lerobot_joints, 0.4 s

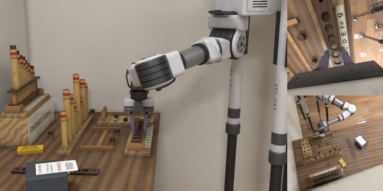R joints -34 84 109 135 108 81 6, 502 -181 797, 0 -1 -100, -94 33 0, 38. Torso joints 656. Base. Camera 898 1299 1308, -26 -93 -24, -96 27 -1
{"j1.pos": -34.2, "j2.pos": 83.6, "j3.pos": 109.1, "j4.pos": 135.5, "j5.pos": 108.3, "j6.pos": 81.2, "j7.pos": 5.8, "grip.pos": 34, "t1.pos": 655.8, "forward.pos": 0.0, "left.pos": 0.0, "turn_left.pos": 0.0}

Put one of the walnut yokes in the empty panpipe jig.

{"j1.pos": -34.2, "j2.pos": 83.5, "j3.pos": 109.2, "j4.pos": 135.2, "j5.pos": 108.3, "j6.pos": 81.1, "j7.pos": 6.0, "grip.pos": 46, "t1.pos": 655.7, "forward.pos": 0.1, "left.pos": 0.2, "turn_left.pos": 0.0}
